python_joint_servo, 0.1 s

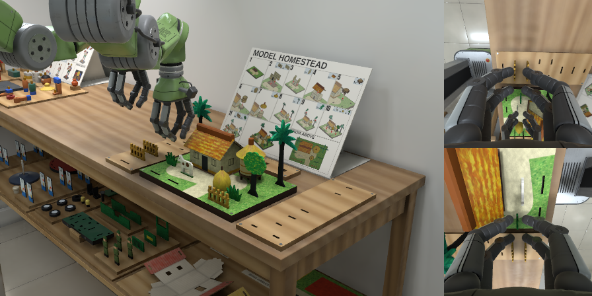R joints -39 15 37 39 36 -111 -106, 479 121 100, 1 0 -100, -100 -1 -1, 13, tips 19 -14 147, 18 14 146, -18 14 146, -18 -14 147. L joints 13 -14 53 69 129 136 -64, 466 289 149, 1 0 -100, 100 0 1, 13, tips 18 14 146, 18 -14 146, -18 -15 146, -18 14 147. Torso joints 842. Base. Camera -289 -874 535, 64 68 -35, 73 -69 0
right.servo_j([-0.674, 0.267, 0.646, 0.684, 0.623, -1.931, -1.854])
right.gripper.move(0.013)
right.move_thumb(0.019, -0.014, 0.147)
right.move_index(0.018, 0.014, 0.146)
right.move_middle(-0.018, 0.014, 0.146)
right.move_ring(-0.018, -0.014, 0.147)
left.servo_j([0.230, -0.253, 0.920, 1.210, 2.246, 2.382, -1.124])
left.gripper.move(0.013)
left.move_thumb(0.018, 0.014, 0.146)
left.move_index(0.018, -0.014, 0.146)
left.move_middle(-0.018, -0.015, 0.146)
left.move_ring(-0.018, 0.014, 0.147)
torso.move(0.842)
base.move(0.000, 0.000, 0.000)

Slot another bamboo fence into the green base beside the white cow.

right.servo_j([-0.592, 0.100, 0.748, 0.846, 0.708, -2.089, -1.853])
left.servo_j([0.198, -0.288, 0.821, 1.232, 2.414, 2.133, -0.930])
left.move_ring(-0.018, 0.014, 0.146)
torso.move(0.844)
